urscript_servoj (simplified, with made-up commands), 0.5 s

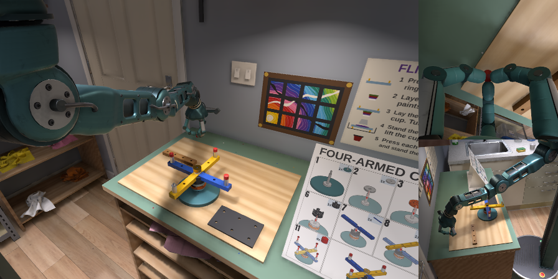R joints -39 63 25 -12 -50 -161, 598 392 54, 0 0 -100, -91 -41 0, 9, tips 0 -13 137, 11 6 137, -11 6 137. Torso joints 635. Base. Camera 115 -361 547, 51 70 -50, 80 -59 -1
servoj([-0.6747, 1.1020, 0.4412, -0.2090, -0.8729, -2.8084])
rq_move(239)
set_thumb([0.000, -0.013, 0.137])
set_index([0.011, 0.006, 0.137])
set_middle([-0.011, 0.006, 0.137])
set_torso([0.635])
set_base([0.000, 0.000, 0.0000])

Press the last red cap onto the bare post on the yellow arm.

servoj([-0.6753, 1.0952, 0.4494, -0.2087, -0.8759, -2.8085])
rq_move(255)
set_thumb([0.000, -0.003, 0.130])
set_index([-0.001, -0.001, 0.127])
set_middle([0.001, -0.002, 0.127])
set_torso([0.691])
set_base([0.000, 0.000, -0.0004])
